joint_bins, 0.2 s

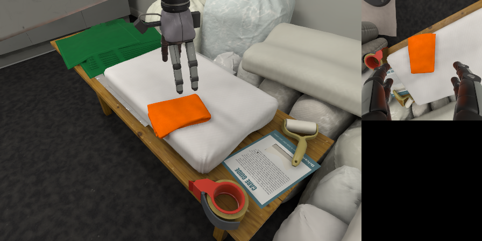R joints -60 210 214 0 -90 -51, 501 784 257, 0 0 -100, -36 93 0, 126, tips 18 -74 147, 18 74 147, -18 74 147, -18 -74 147. Torso joints 793. Camera 556 306 564, -8 69 -72, 100 8 -3

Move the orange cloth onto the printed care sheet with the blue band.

128 128 128 128 128 128 255 128 128 128 128 128 128 128 128 128 128 128 128 119
